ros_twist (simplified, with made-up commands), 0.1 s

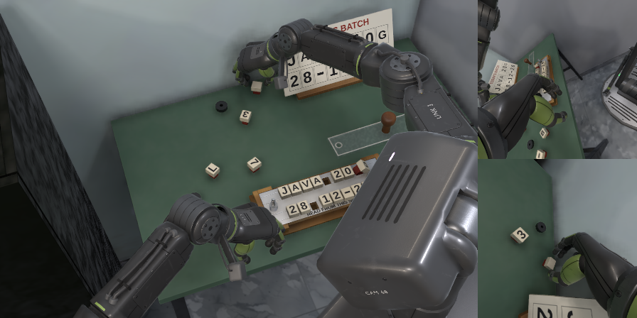R 671 -427 49, 12 -23 -97, 86 51 -2, 35, tips 15 22 124, 24 72 125, 6 72 125, -10 40 66, -21 39 59. L 325 -56 126, 1 0 -100, 30 95 0, 38, tips 15 -21 125, 24 -73 126, 6 -73 126, -10 -40 66, -21 -40 59. Base. Camera -29 304 1130, 43 -40 -81, -73 -68 -5

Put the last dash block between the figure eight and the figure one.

right_twist: {linear: {x: 0.004, y: -0.003, z: -0.034}, angular: {x: 0.00, y: 0.00, z: 0.00}}
right_gripper: {position: 0.035}
right_thumb: {thumb_x: 0.000, thumb_y: 0.000, thumb_z: 0.000}
right_index: {index_x: 0.000, index_y: 0.000, index_z: 0.000}
right_middle: {middle_x: 0.000, middle_y: 0.000, middle_z: 0.000}
right_ring: {ring_x: 0.000, ring_y: 0.000, ring_z: 0.000}
right_little: {little_x: 0.000, little_y: 0.000, little_z: 0.000}
left_twist: {linear: {x: 0.000, y: 0.000, z: 0.000}, angular: {x: 0.00, y: 0.00, z: 0.00}}
left_gripper: {position: 0.038}
left_thumb: {thumb_x: 0.000, thumb_y: 0.000, thumb_z: 0.000}
left_index: {index_x: 0.000, index_y: 0.000, index_z: 0.000}
left_middle: {middle_x: 0.000, middle_y: 0.000, middle_z: 0.000}
left_ring: {ring_x: 0.000, ring_y: 0.000, ring_z: 0.000}
left_little: {little_x: 0.000, little_y: 0.000, little_z: 0.000}
cmd_vel: {linear: {x: 0.000, y: 0.000}, angular: {z: 0.00}}
